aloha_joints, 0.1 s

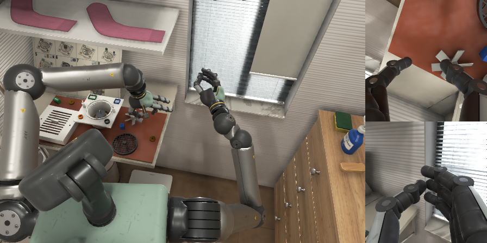R joints 19 37 9 130 -37 -32 149, 635 -261 230, 95 30 10, 30 -95 7, 0, tips 0 -8 145, 23 2 146, 0 6 147, -23 2 146. L joints 131 5 -119 91 -57 30 105, 564 -32 75, 18 -9 -98, -26 96 -13, 41, tips 0 30 145, 23 -103 129, 0 -29 147, -23 -102 129. Torso joints 565. Base. Camera -184 -181 944, 63 -1 -77, 2 -100 2
[2.290, 0.082, -2.085, 1.591, -0.991, 0.530, 1.836, 0.33, 0.000, 0.030, 0.145, 0.023, -0.103, 0.129, 0.000, -0.029, 0.147, -0.023, -0.102, 0.129, 0.327, 0.644, 0.162, 2.261, -0.651, -0.562, 2.597, 0.00, 0.000, -0.008, 0.145, 0.023, 0.002, 0.146, 0.000, 0.006, 0.147, -0.023, 0.002, 0.146, 0.565, 0.000, 0.000, 0.000]

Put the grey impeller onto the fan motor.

[2.316, 0.099, -2.110, 1.602, -1.014, 0.522, 1.798, 0.33, 0.000, 0.030, 0.145, 0.023, -0.103, 0.129, 0.000, -0.029, 0.147, -0.023, -0.102, 0.129, 0.327, 0.644, 0.161, 2.261, -0.651, -0.563, 2.597, 0.00, 0.000, -0.005, 0.144, 0.023, 0.002, 0.146, 0.000, 0.003, 0.146, -0.023, 0.002, 0.146, 0.565, 0.000, 0.000, 0.000]
